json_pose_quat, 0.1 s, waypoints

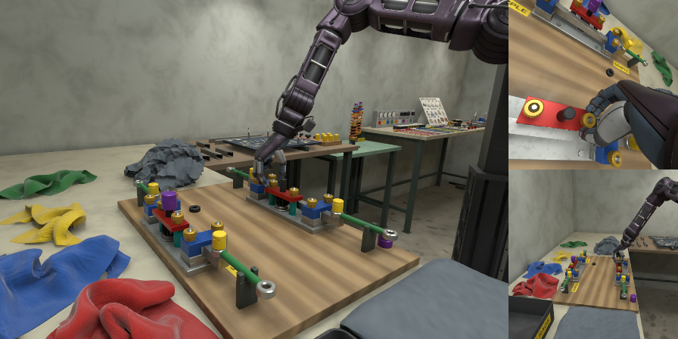R 157 -600 95, -13 17 -98, 58 -79 -21, 24, tips 13 21 104, 20 58 106, 5 58 106, -8 33 53, -18 33 48. Base. Camera 877 -339 319, -89 -39 -25, -41 91 3
{"arm": {"position": [0.157, -0.600, 0.095], "rotation": [0.099, -0.946, -0.308, 0.035], "gripper": 0.024, "thumb": [0.013, 0.021, 0.104], "index": [0.020, 0.058, 0.106], "middle": [0.005, 0.058, 0.106], "ring": [-0.008, 0.033, 0.053], "little": [-0.018, 0.033, 0.048]}, "base": [0.000, 0.000, 0.000]}

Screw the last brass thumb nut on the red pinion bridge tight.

{"arm": {"position": [0.160, -0.599, 0.095], "rotation": [0.080, -0.778, -0.620, 0.062], "index": [0.021, 0.057, 0.106], "ring": [-0.008, 0.033, 0.054], "little": [-0.017, 0.032, 0.049]}}
